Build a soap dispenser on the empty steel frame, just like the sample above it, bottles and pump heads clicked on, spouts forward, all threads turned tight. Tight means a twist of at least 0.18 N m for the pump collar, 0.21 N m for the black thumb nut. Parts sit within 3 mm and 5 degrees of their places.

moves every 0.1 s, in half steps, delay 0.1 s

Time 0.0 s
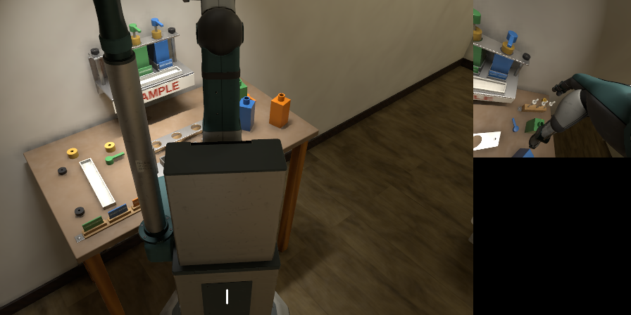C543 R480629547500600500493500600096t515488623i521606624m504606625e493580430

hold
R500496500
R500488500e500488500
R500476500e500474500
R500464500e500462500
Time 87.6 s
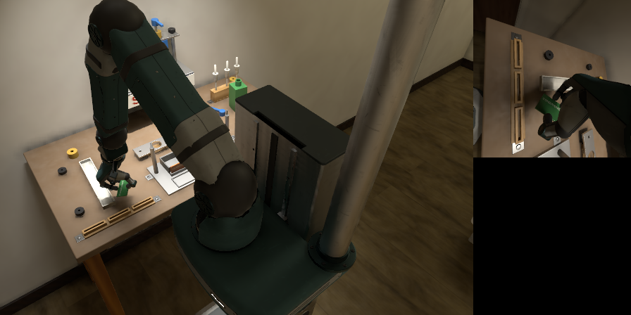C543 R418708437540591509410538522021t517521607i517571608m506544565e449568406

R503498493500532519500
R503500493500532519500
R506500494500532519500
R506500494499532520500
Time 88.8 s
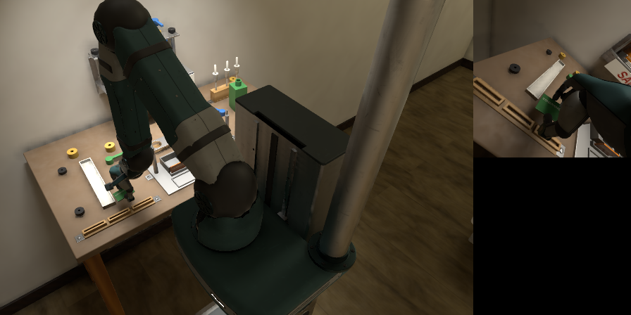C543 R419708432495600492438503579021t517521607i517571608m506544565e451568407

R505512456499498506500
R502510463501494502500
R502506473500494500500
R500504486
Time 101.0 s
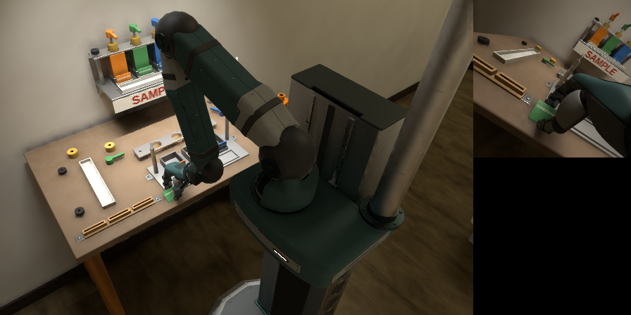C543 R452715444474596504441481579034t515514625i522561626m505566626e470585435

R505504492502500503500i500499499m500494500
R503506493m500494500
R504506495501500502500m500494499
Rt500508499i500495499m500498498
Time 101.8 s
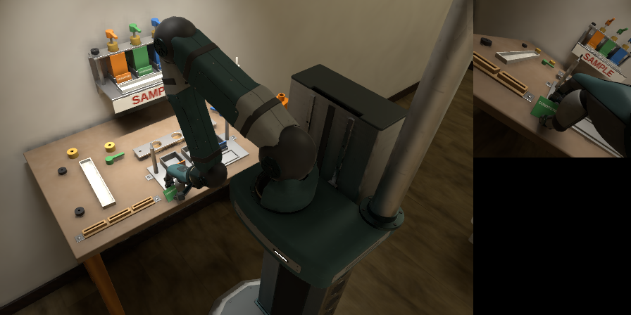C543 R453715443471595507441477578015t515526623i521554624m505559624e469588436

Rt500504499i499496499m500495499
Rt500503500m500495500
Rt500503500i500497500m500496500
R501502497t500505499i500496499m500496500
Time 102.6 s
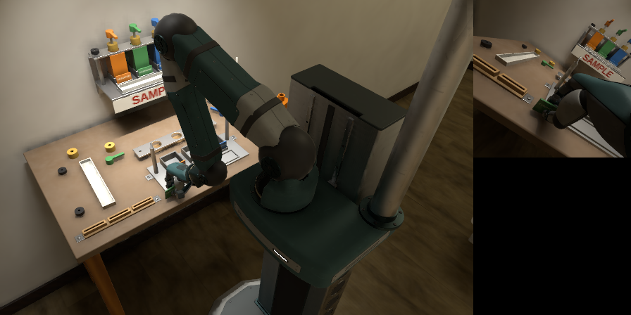C543 R453713443471596506441477578001t516534622i521549624m505551624e470584435

R454478506495492496500t500505499i499495498
R442490506497490495500t501506499i499494498m500497500
R435496506496490493500t501508498
R434496504496490493500t501509498i500493498m500497499
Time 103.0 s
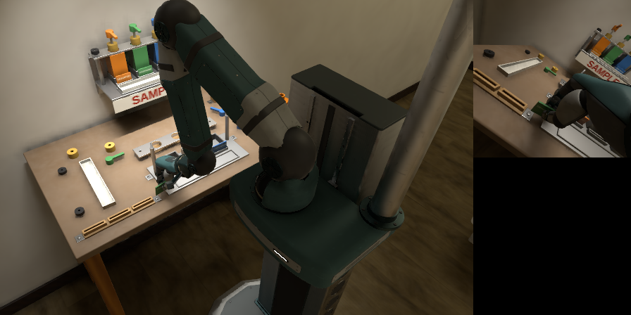C543 R444708444474596503437481575000t515533623i521548624m505550625e472576429

R435494502496490493500t502510497i499492497
R438498499496490493500t502511497m500497498
R450508499497492495500
R461520499498494497500
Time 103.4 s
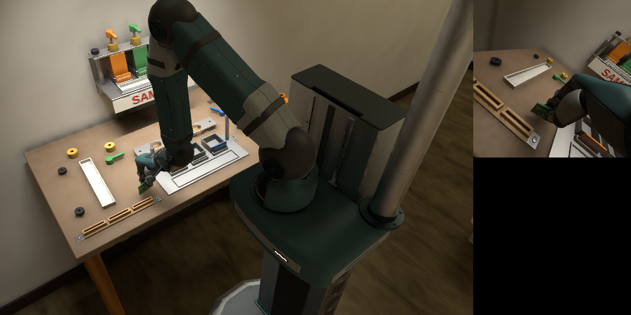C543 R430708445479598498430487570000t515533624i520546624m504549625e470573424

R478522500t502509497i500494497m500498499
R494518499t502507498i500495498m500499500
R501510497
hold
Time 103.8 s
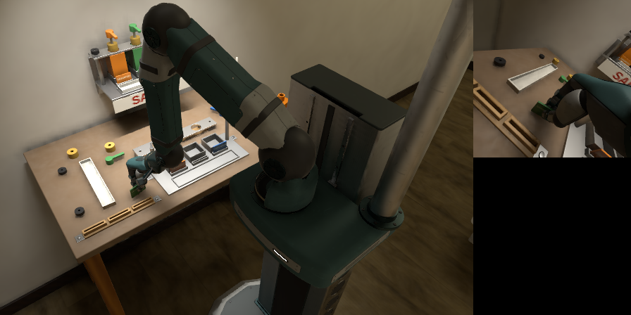C543 R425712445481598496428488569000t515534623i520547625m504549625e467576424

R500502500m500498499
hold
hold
hold
hold
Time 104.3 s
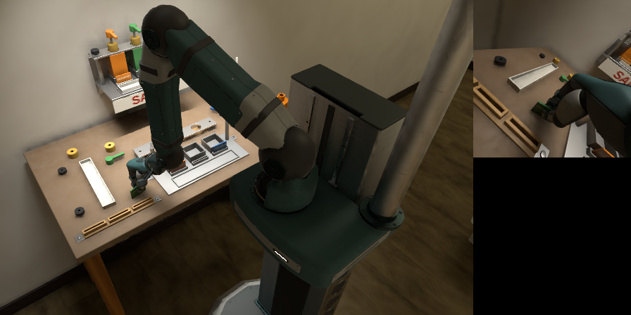C543 R425712444480598496428488569000t515533623i520548625m504549625e467577424

Rt501503499i500497499m500499500
Rt500501500i500499500m500499500
Rt500498500i500502500m500502500
Rt500496500i500505501m500505500
Rt500494500i500514500m500513500
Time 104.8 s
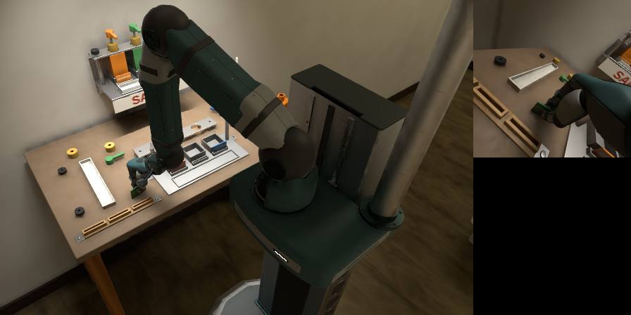C543 R425712444480598496428488569002t515532624i520548625m504550626e467577424

Rt500494500i500519501m500511500
Rt500498501i501515501
Rt500504501i501505500
hold
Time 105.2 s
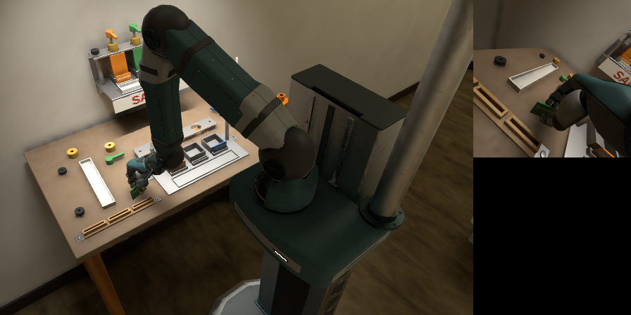C543 R425712444480598496428488569022t515526624i521563626m504562625e467577424

hold
Rt500502500
R499500498500498496500
R499498498
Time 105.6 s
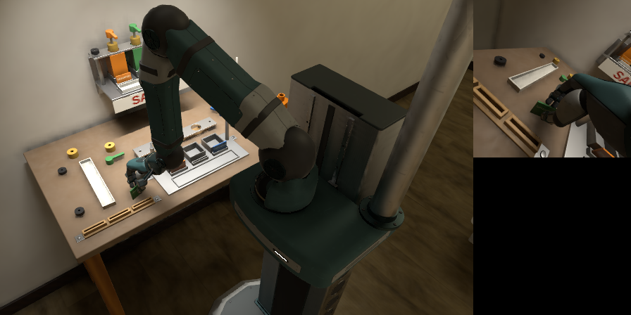C543 R425712444480598496428488569017t515531625i521563625m504562625e467577424

R499496498500498496500
R501498497498498494500
R501498497498498494500
R499498498500498496500
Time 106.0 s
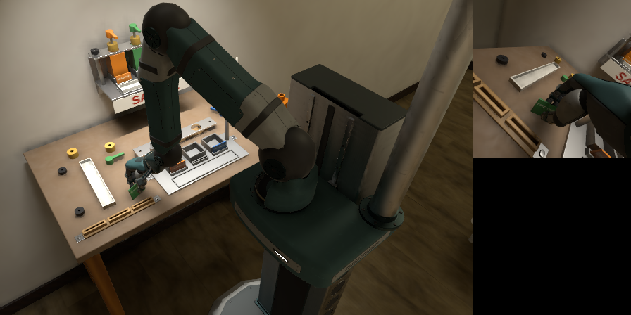C543 R425712444484599495427492567016t515531625i521563625m504562625e468576423

R499498498500496496500
R499498498498496494500
R500498500498498494500
R500498500500498496500
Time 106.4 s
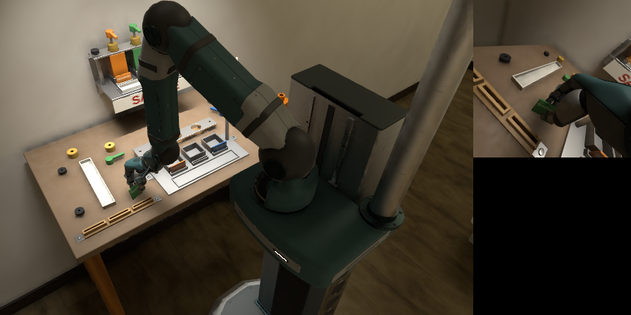C543 R425712444488599494425495566016t515531625i521563625m504562625e468574422

R501498497500496496500
R501498497498496494500
hold
R500498500499498498500
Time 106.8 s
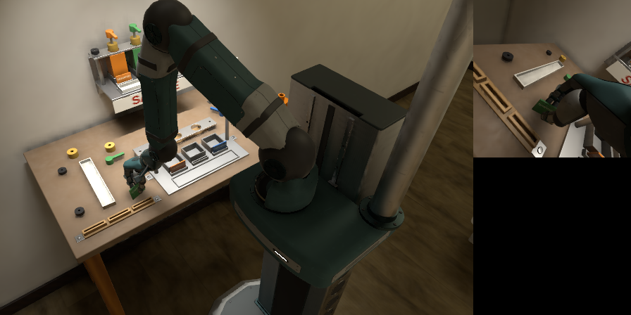C543 R426711443493599493423499564016t515531625i521563625m504562625e469573422

hold
R500498500499500498500
R500500500
hold
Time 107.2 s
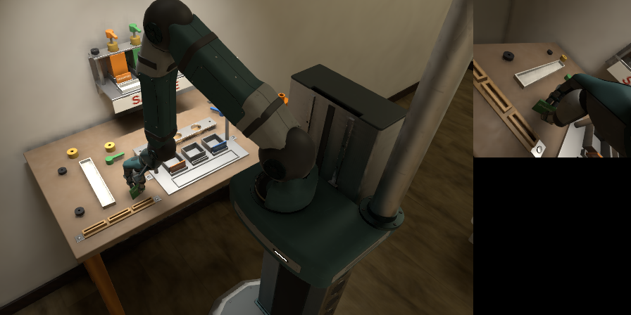C543 R426711443494600493423500564016t515531625i521563625m504562625e469573422

hold
hold
hold
Rt500506500i500495500m500495500
hold
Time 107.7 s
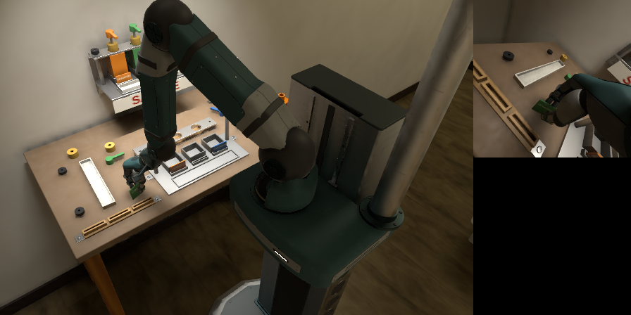C543 R426711443494600493423500564016t515531625i521563625m504562625e469573422

Rt500506500i500495500m500495500
Rt500506500i500494500m500494500
Rt500506500i500495500m500495500
Rt500506500i500494500m500494500
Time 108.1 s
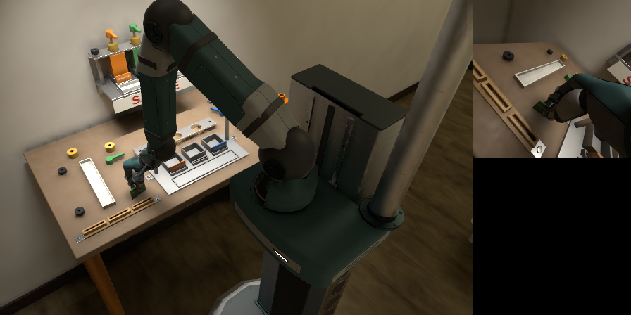C543 R426711443494600493423500564002t515538625i521556626m504555626e469573422

Rt500505498i499497499m500499499
Rt501510496i499495497m500498498
Rt501515494i499492496m500497497
Rt502515494m500495497
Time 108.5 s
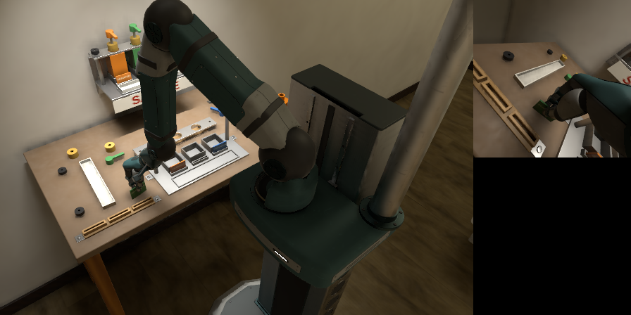C543 R426711443494600493423500564000t515540625i521554626m504554626e469573422

Ri499491497
Rt501514495
hold
hold
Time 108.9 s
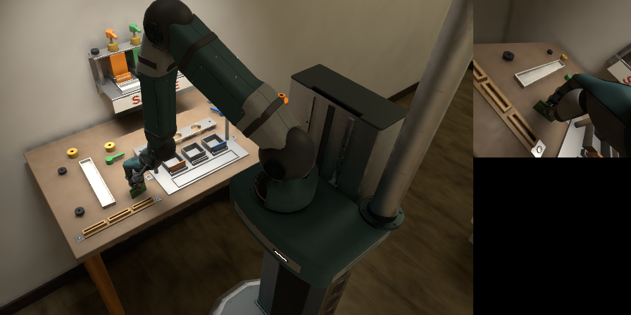C543 R426711443494600493423500564000t515541624i520555626m503554625e469573422

R501470502
R505440504
R518422513501504502500
R526416522501508502500
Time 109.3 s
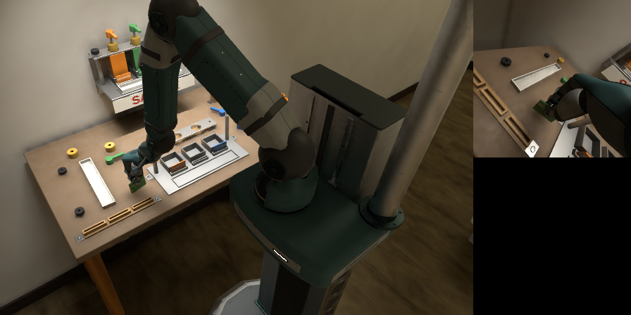C543 R427703444494600493423500564000t515541624i520555626m503554625e473568420

R528418525501508502500
R528426525501508502500
R524442518501506502500
R518458513500504500500
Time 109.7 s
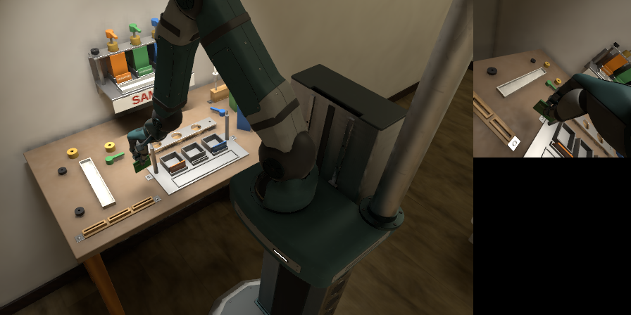C543 R432686449492600495428498569000t515541624i520555626m503554625e486554415

R511482510500502500500
R505498508500502500500
hold
hold
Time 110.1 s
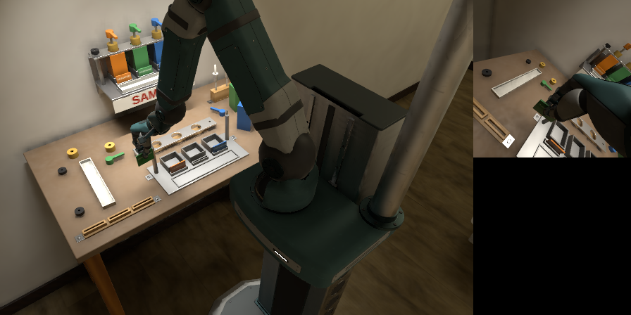C543 R434683450492600495429497570000t515541624i520555626m503554625e491551413

hold
B499500500
B492500500
B478500500
B463500500
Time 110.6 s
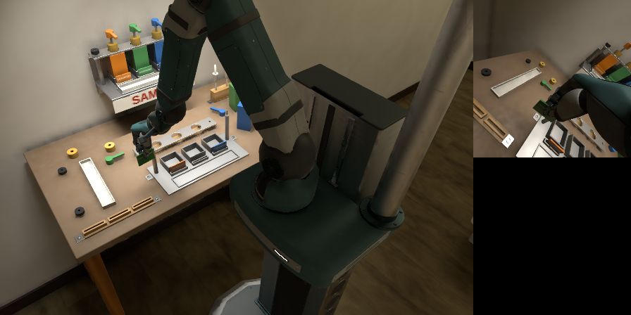C543 R435683451492600495429498570000t515541624i520555626m503554625e492551414

B451500500
B444500500
B443500500
B447500500
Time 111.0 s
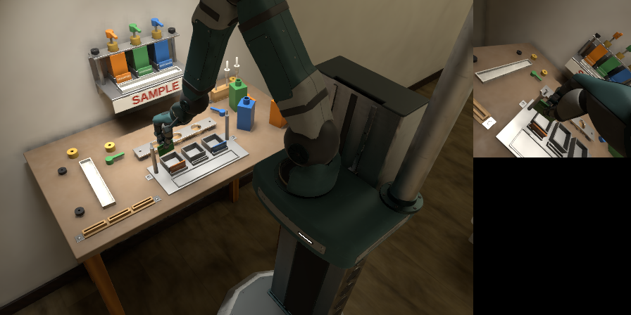C543 R451683463492600495429498570000t515541624i520555626m503554625e507551426

B456500500
B469500500
B484500500
hold
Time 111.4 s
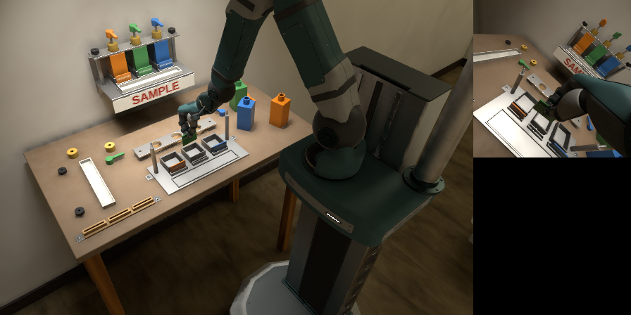C543 R466683475491599495429497570000t515541624i520555626m503554625e522551437

hold
Rt500513495i500490496m501495498
hold
hold
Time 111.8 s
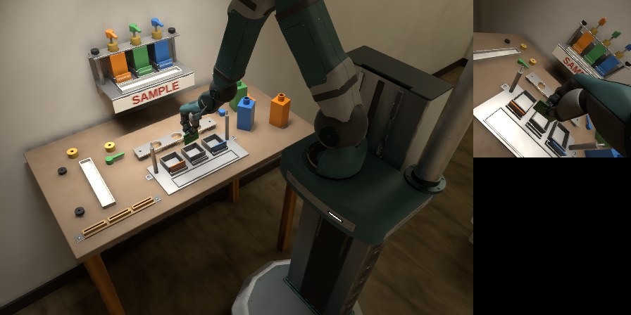C543 R467683475492600495429498570000t515541624i521554626m504554625e523551438

hold
R508528505501504502500
R516556514500508504500
R521572518502508506500
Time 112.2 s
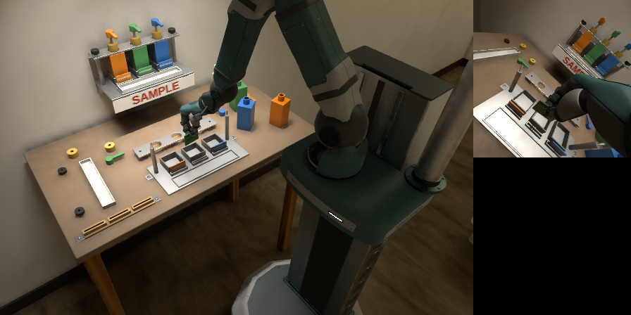C543 R467685476491599495430497571000t514540624i521554625m504554625e522552439

R521574518503508505500
R520564513502508503500
R513546509502506503500
R508528505
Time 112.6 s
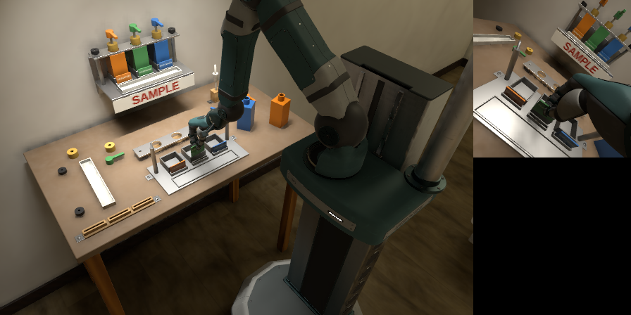C543 R471700479487599497434494575000t514540624i521554625m504554625e513564449

R504516502
R503510501
R501504502
hold
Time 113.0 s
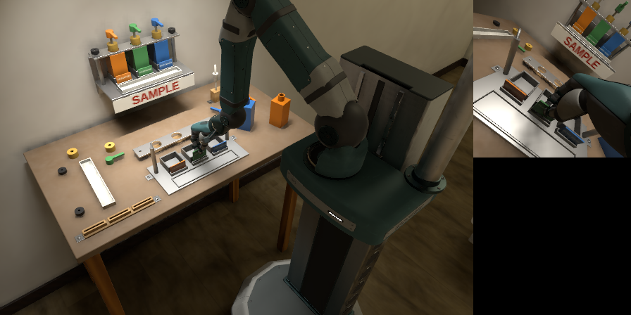C543 R472704480486599498435493576000t514540624i521554625m504554625e511568452

R500500500
hold
hold
Rt502514496
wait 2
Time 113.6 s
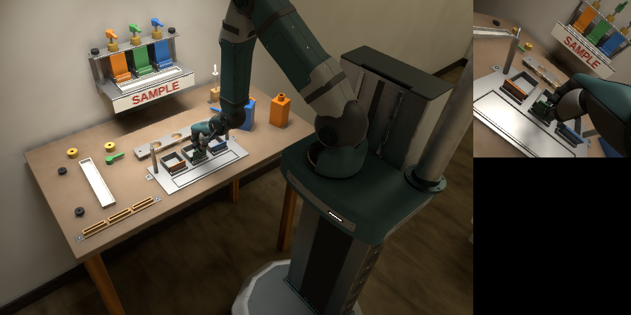C543 R472704480486599498435493576000t515540625i521554625m504554625e511568453

hold
R504474502
R509452506500502500500
R516456511500504500500
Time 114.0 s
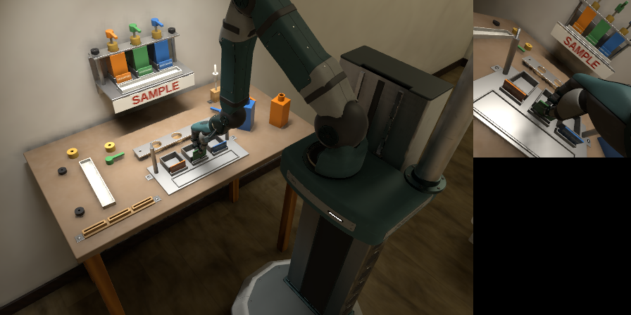C543 R472703480487599498435493576000t515540625i521554625m504555626e512566452

R522474517501504497500
R517494515501504497500
R511506510
hold
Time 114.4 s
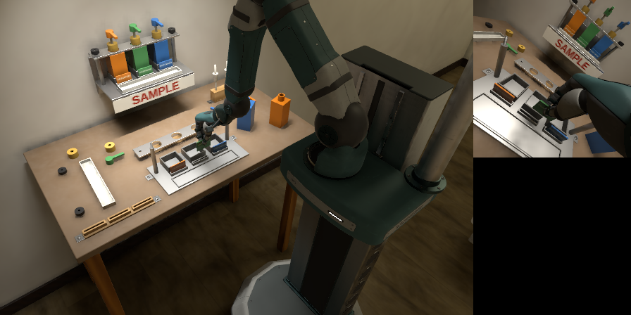C543 R476696483487599499438493578000t515540625i521554625m504555626e518561450

R501502502
hold
hold
B501500500
B509500500
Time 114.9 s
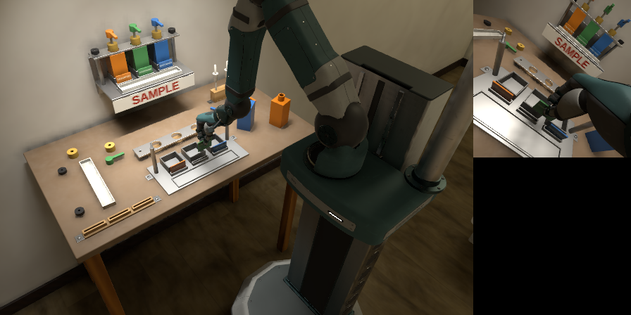C543 R477697483488599499438493578000t515540625i521554625m504555626e517561451

B522500500
B530500500
B525500500
B512500500
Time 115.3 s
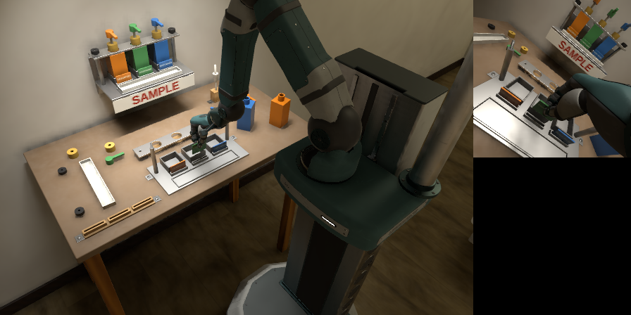C543 R470697479488599499438493578000t515540625i521554625m504555626e511561446

hold
hold
hold
hold
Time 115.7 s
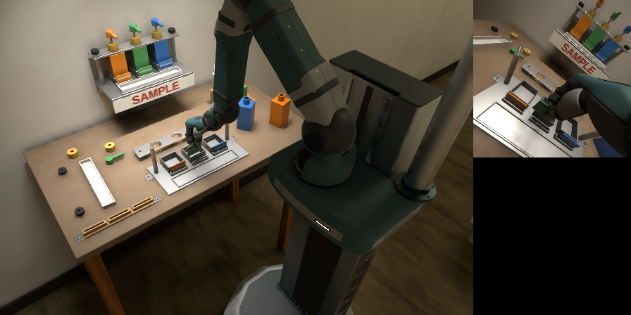C543 R468697477487599499438493578000t515540625i521554625m504555626e509561444

hold
R504502502
R510514508499502498500
R517526515497504495500
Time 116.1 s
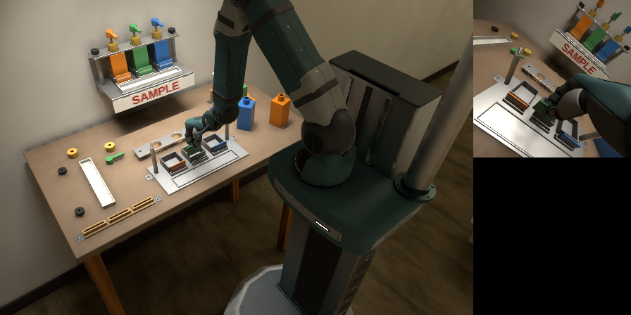C543 R468697477488599499438493578000t515540625i521554625m504555626e509561444

R517528515497504495500
R514522510
R509516506499502498500
R505512504
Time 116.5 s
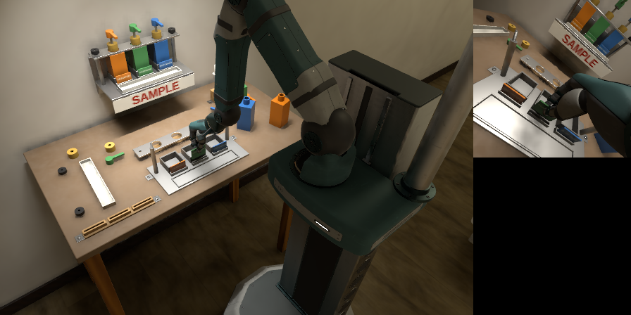C543 R471703480491600498440496580000t515540625i521554625m504555626e508565448

R502508503
hold
hold
hold
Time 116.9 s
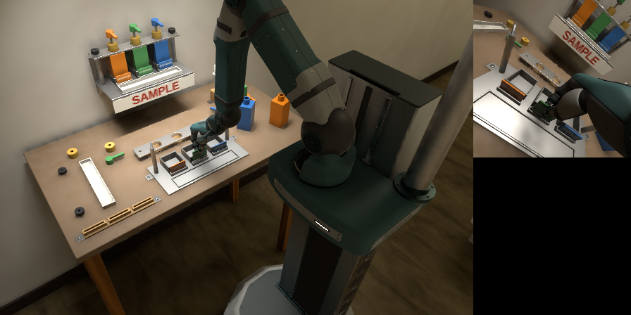C543 R472704480491600497440497580000t515540625i521554625m504555626e507567450

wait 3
R501510497502498499500
R501518497
R498518501
R498514501t502514495i499492497
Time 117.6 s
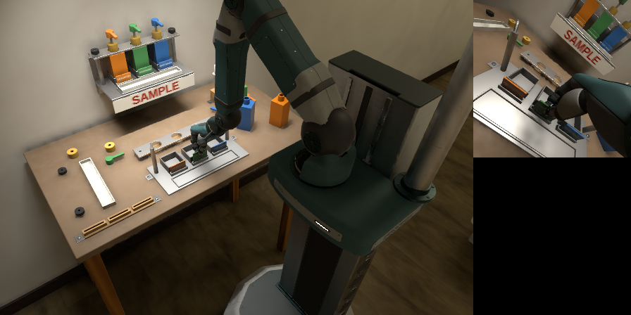C543 R472706480491600498439496580000t515540625i521554625m504555626e506568451

hold
hold
R502500499
hold
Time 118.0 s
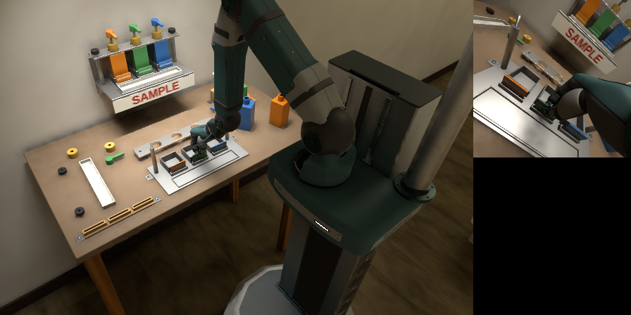C543 R472708480491600498439497580000t515541625i521554626m504555626e505570451

Rt502511496i500493497m500496498
R500502500t501504499i500498499m500499499
Rt500499500i500501500m500501500
Rt500497500i499503500m500503500
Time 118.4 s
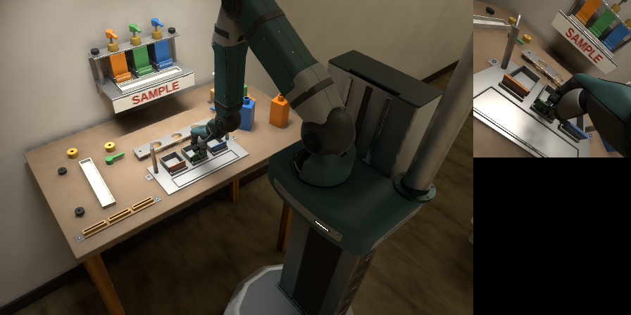C543 R472708480491600498439497580000t515540625i521555626m504555626e505570452

R499496503t500495500i500505500m500505500
R497478514t500483499i500516499m500513499
R496460531502502499500t500473499i500525500m500525499
R494458558501504497500t500466499i500533500m500535500
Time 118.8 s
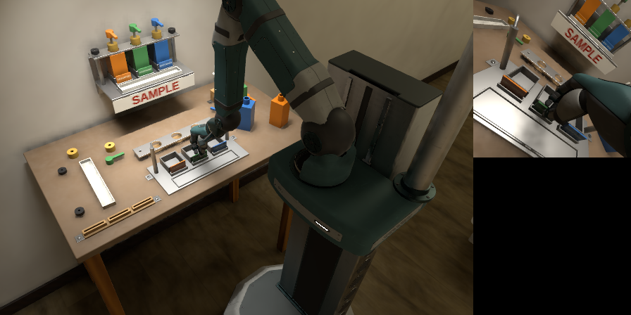C543 R472707481492600498440496580012t515534625i521561625m504561625e506569451

R494464580502506496500t500472500i500526500
R495468593501506494500m500516500
R500468597501508494500
R507470596502508496500
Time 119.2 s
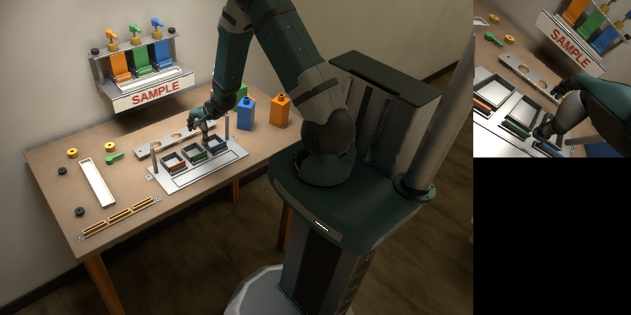C543 R471699497494600499443497582081t515499625i521595626m504595625e512564451

R511470595504506495500
R515470595501506494500
R518470595501508494500
R523472595502508496500
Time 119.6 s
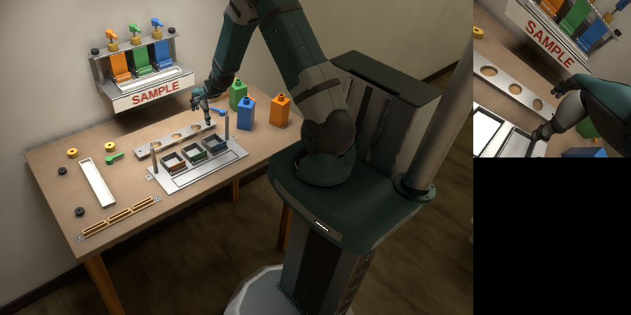C543 R472692517498600500447499585085t515497625i521596625m504596625e517565456

R526472593502506496500
R527474587502506496500
R528476582502506496500
R524482563502504496500
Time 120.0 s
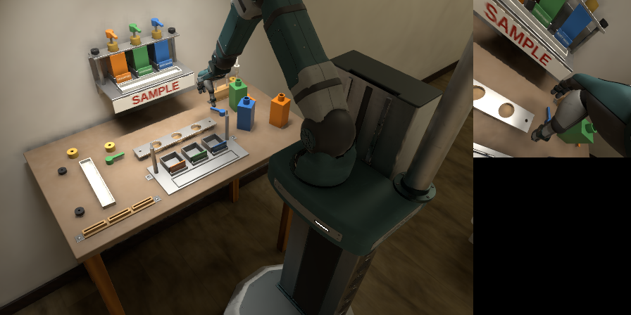C543 R477686537501600501452500587085t515497625i521596625m504596625e521568461

R519488545
R512500526502502499500
R508508512
R503508505
